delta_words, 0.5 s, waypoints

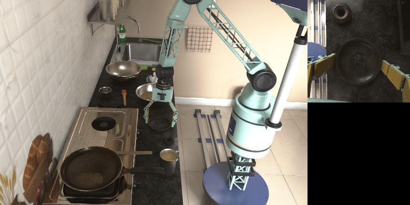R 80 1071 1431, -4 98 -19, -98 0 19, 152. Base. Camera 1083, 2 54 84, 100 -4 0

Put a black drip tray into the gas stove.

R left 40 up 129 near 25 cw 16 close 13
